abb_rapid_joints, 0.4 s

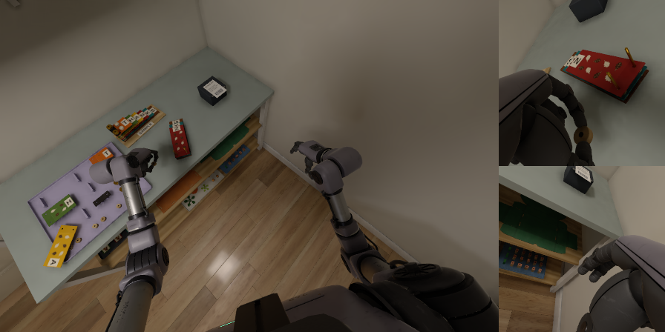R joints -7 17 133 17 -87 5, 410 -300 146, 0 0 -100, 99 15 0, 88, tips 15 -4 125, 25 98 125, 5 99 125, -11 40 66, -27 37 59. L joints 26 11 81 25 -73 -23, 611 315 81, 0 0 -100, -93 36 0, 7, tips 16 -30 108, 22 -60 109, 5 -45 64, -12 -43 57, -28 -40 52. Torso joints 557. Base. Head -17 69. Camera 213 -16 784, 35 -11 -93, -29 -96 0
T_ROB_R: MoveAbsJ [-7.1,17.3,133.1,17.5,-87.2,4.5], vmax, fine, tool0;
T_ROB_R: g_MoveTo 87.7;
T_ROB_R: Set_thumb [14.9,-4.4,124.9];
T_ROB_R: Set_index [25.2,98.1,125.5];
T_ROB_R: Set_middle [5.0,98.5,125.1];
T_ROB_R: Set_ring [-11.3,40.4,66.1];
T_ROB_R: Set_little [-27.0,37.4,59.1];
T_ROB_L: MoveAbsJ [25.6,11.4,81.2,25.0,-72.9,-22.9], vmax, fine, tool0;
T_ROB_L: g_MoveTo 6.9;
T_ROB_L: Set_thumb [15.5,-30.4,107.9];
T_ROB_L: Set_index [22.1,-60.1,109.3];
T_ROB_L: Set_middle [5.0,-44.6,64.1];
T_ROB_L: Set_ring [-11.7,-42.7,56.7];
T_ROB_L: Set_little [-27.6,-39.6,51.6];
Set_torso [557.3];
Set_base [0.0,0.0,0.0];
Set_head [-17.1,68.8];

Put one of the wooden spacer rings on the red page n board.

T_ROB_R: MoveAbsJ [-7.1,17.3,133.2,17.5,-87.2,4.6], vmax, fine, tool0;
T_ROB_R: g_MoveTo 87.9;
T_ROB_R: Set_thumb [15.1,-4.1,125.0];
T_ROB_R: Set_index [25.6,97.6,125.4];
T_ROB_R: Set_middle [5.0,98.7,125.1];
T_ROB_R: Set_ring [-11.4,40.4,66.2];
T_ROB_R: Set_little [-27.3,37.3,59.2];
T_ROB_L: MoveAbsJ [33.1,1.0,72.5,14.3,-71.2,-21.9], vmax, fine, tool0;
T_ROB_L: g_MoveTo 0.0;
T_ROB_L: Set_thumb [16.3,-33.8,106.7];
T_ROB_L: Set_index [21.2,-56.4,107.6];
T_ROB_L: Set_middle [5.0,-44.7,64.2];
T_ROB_L: Set_ring [-11.5,-42.8,56.7];
T_ROB_L: Set_little [-27.4,-39.7,51.5];
Set_head [-17.0,68.8];
